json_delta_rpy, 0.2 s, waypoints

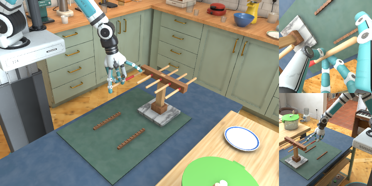R 518 281 244, 26 9 -96, -97 1 -26, 8, tips 0 -12 146, 89 -29 145, 7 10 147, -7 10 146, -110 -36 130. Base. Camera 1232 -384 857, -54 62 -57, 73 68 5

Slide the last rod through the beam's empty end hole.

{"arm": {"position": {"x": -0.6, "y": 26.4, "z": 0.0}, "rotation": {"roll": 0.0, "pitch": -1.9, "yaw": 0.0}, "grip": 0.00, "thumb": {"thumb_x": 0.0, "thumb_y": 15.9, "thumb_z": -9.7}, "index": {"index_x": -0.4, "index_y": 0.1, "index_z": 0.2}, "middle": {"middle_x": -5.0, "middle_y": -10.3, "middle_z": -6.2}, "ring": {"ring_x": 5.6, "ring_y": -11.7, "ring_z": -7.6}, "little": {"little_x": -0.5, "little_y": -0.1, "little_z": -0.4}}, "base": {"forward": 0.1, "left": 0.1, "turn_left": 0.0}}
